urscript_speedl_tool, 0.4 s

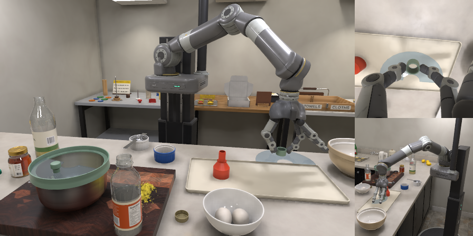R 375 341 795, 0 100 0, 100 -1 -10, 29, tips 0 -30 176, 30 127 155, 0 23 177, -30 127 155. Base. Camera 445, 0 28 96, 100 0 0

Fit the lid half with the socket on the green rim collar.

speedl(in_tool([-0.078, -0.207, -0.103, 0.01, 0.00, 0.02]), a=5)
rq_move(231)
set_thumb([0.000, 0.000, 0.000])
set_index([0.000, 0.000, 0.000])
set_middle([0.000, 0.000, 0.000])
set_ring([0.000, 0.000, 0.000])
set_base([0.000, 0.000, 0.000])
